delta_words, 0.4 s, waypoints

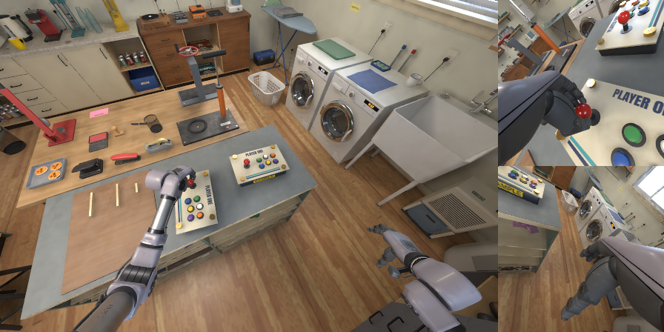R 459 661 81, 0 100 0, 20 0 98, 96, tips 15 -12 123, 26 105 124, 5 106 125, -16 106 122, -40 102 103. L -296 748 386, -1 100 0, -27 -1 -96, 27, tips 15 -26 124, 22 -68 125, 5 -68 125, -12 -41 58, -27 -38 53. Base. Head 11 57. Camera 855, 0 84 54, 100 0 0

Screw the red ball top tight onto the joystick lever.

R right 0 tipaway 0 L away 2 cw 48 close 15t502482495i499510498m500508498r500499499l500499498 B500500500 E499500
